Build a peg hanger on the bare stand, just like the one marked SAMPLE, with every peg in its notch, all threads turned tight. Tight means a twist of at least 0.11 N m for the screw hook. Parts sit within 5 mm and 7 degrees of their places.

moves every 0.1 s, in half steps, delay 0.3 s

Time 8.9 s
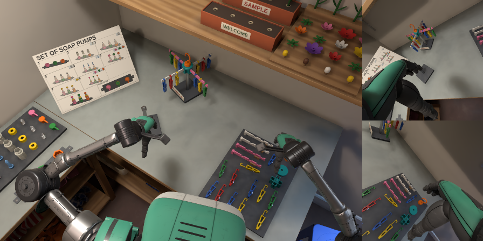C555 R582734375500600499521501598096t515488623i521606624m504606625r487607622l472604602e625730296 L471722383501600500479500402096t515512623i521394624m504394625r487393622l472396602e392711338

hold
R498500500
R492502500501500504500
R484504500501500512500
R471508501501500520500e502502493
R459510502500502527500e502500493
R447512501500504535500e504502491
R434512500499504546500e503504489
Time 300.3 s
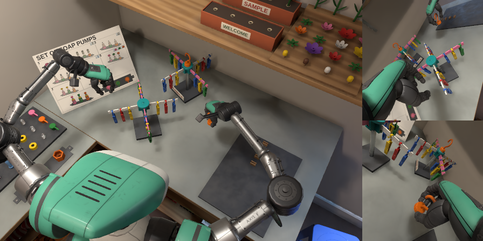C555 R526755427500600499472501596022t515528624i521566625m503564625r488559622l472562609e569703328 L422728444499600500406499467009t515470624i515435626m507457574r490459566l478461560e351707377

R373464533500494500500e417474563 L437492542500496500500
R371464534e411484563 L438496544502494499500
R371462534503496501500e404484556 L436494545502494499500
R373466531502496499500t500512497e395488550 L435496543500494500500
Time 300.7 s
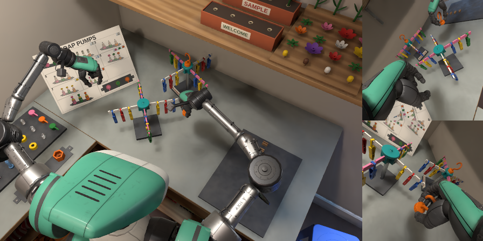C555 R500747434500600499469501595022t515528624i521566625m503564625r488559622l472562609e556697342 L409726453499600499407499464009t515470624i515435626m507457574r490459566l478461560e352706378

R379470531500496500500t500513496i500492498e390494544 L437498542500494500500
R401486527500496500500t500515496m501494498 L437500542
R428500520t500513497m501495498 L443498540502496499500
R465512510t500514496m501494498e471524514 L459500527
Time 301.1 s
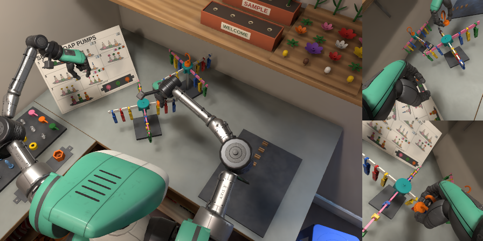C555 R474740441501600499466501594022t515528624i521566625m503564625r488559622l472562609e536694353 L396725463500600499408499461009t515470624i515435626m507457574r490459566l478461560e355705380

R488512503t500510498i500494499m500495499 L476498516501496502500
R502508499 L491496506501498502500
Rm500495498
hold
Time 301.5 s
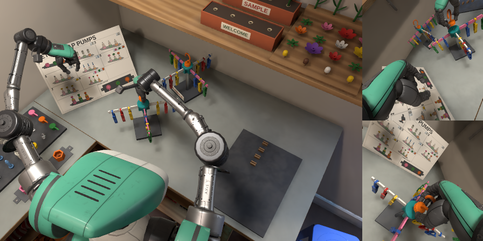C555 R458739446501600499464502593022t515528624i521565625m504564625r488559622l472562609e521697359 L384726470501600499409500458009t515470624i515435626m507457574r490459566l478461560e361703385

L498500501
hold
hold
R500504500499500503500
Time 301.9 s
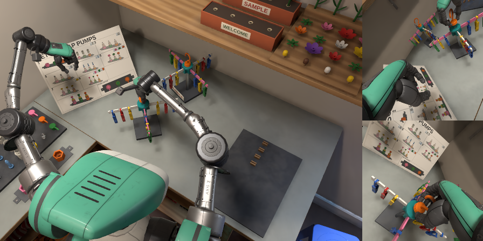C555 R458741446501600499464501593022t515527624i521565625m504564625r488559622l472562609e522698359 L383725471500600499410499457009t515470624i515435626m507457574r490459566l478461560e362703386

R501508502497502503500e500518506
R501512504495504504500e499522507
R500512504495504504500e495522509
hold
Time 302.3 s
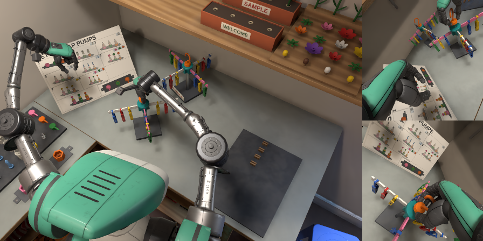C555 R458741446500600499464501593022t515527624i521565625m504564625r488559622l472562609e522698359 L383726471500600499410499457009t515470624i515435626m507457574r490459566l478461560e362703386

Rt501511497i499494498
hold
R502500499
hold
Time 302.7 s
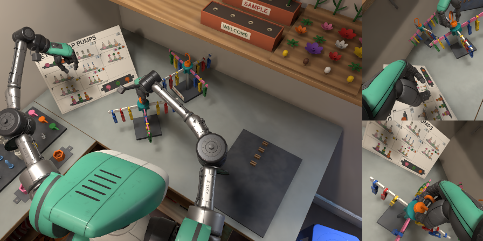C555 R458743447498600496466503594022t515527624i521565625m504564625r488559622l472562609e522702360 L383726471500600499410499457009t515470624i515435626m507457574r490459566l478461560e363703386

R500502500
R500502500499498498500
R500504500
R499506498499498498500
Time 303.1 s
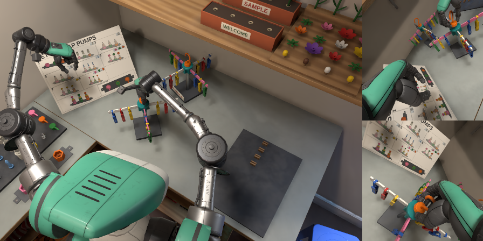C555 R458743446498600496466503594022t515527624i521565625m504564625r488559622l472562609e522702360 L383726471500600499410499457009t515470624i515435626m507457574r490459566l478461560e363703386

R499508498
R500506500
R500504500
R500500500
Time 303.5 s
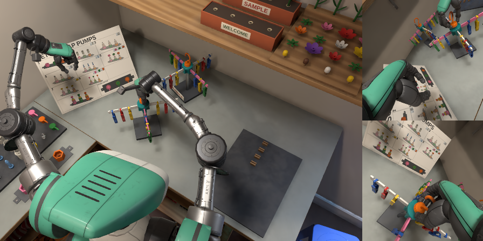C555 R458744446499600496465504594022t515527624i521565625m504564625r488559622l472562609e521703360 L383726471500600499410499457009t515470624i515435626m507457574r490459566l478461560e363703386

hold
hold
hold
hold
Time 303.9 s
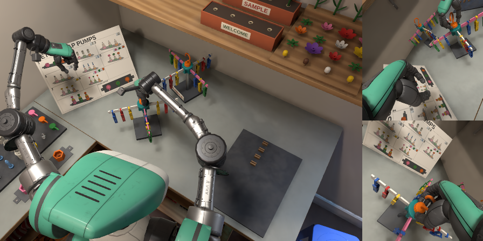C555 R458745446499600496465504594022t515527624i521565625m504563625r488559622l472562609e521703360 L383725471500600499410499457009t515470624i515435626m507457574r490459566l478461560e363703386

hold
hold
hold
hold
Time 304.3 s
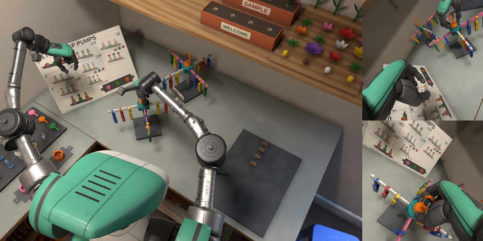C555 R458745446499600496465504594022t515527624i521565625m504563625r488559622l472562609e521703360 L383726471500600499410499457009t515470624i515435626m507457574r490459566l478461560e363703386

hold
hold
hold
hold
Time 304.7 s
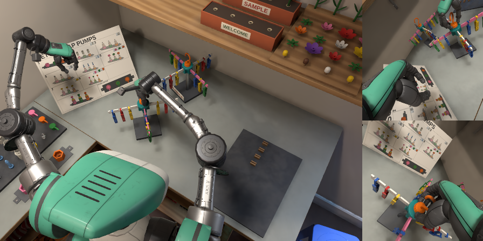C555 R458745446499600496465504594022t515527624i521565625m504563625r488559622l472562609e521703360 L383726471500600499410499457009t515470624i515435626m507457574r490459566l478461560e363703386

hold
hold
hold
R500500500500512500500
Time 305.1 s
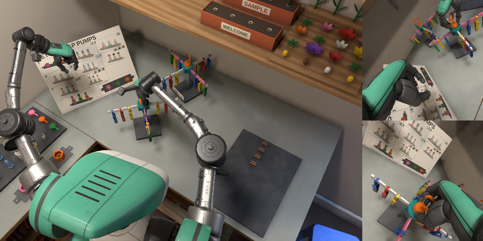C555 R458745446499600496465504594022t515527624i521565625m504563625r488559622l472562609e521703360 L383726471500600499410499457009t515470624i515435626m507457574r490459566l478461560e363703386

R502500499501526502500
R501500497502552499500e487492501
R501500497502572499500e472498505
R497500499500584500500t501512497m501496499
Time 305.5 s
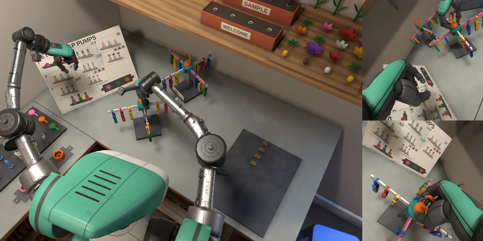C555 R458745446499600496467504594022t515527624i521565625m504563625r488559622l472562609e521703360 L383726471500600499410499457009t515470624i515435626m507457574r490459566l478461560e363703386

R498500501500584500500t501514496i499493498
R500500500502568499500t501516496i499492498m501495499
R500500500502546499500
R502500499500522500500t502514497i500493498m500495498
